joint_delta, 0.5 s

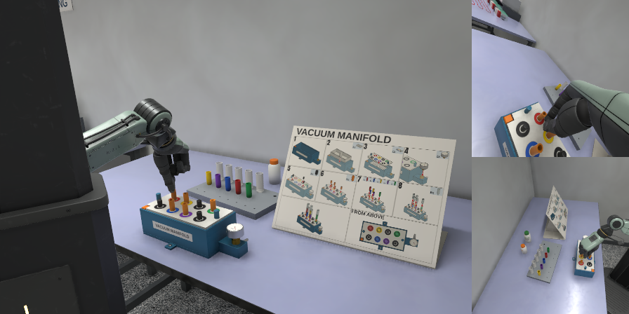R joints 70 -13 117 26 -72 -40, 309 -322 144, 6 -4 -100, 86 -50 7, 0, tips 18 48 149, 22 64 151, 8 52 87, -14 49 77. Torso joints 806. Base. Camera -723 -107 545, 88 -35 -31, -39 -92 -6

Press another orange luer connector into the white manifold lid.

R576469508549479405501t501503499i500497499m500500499r500500499
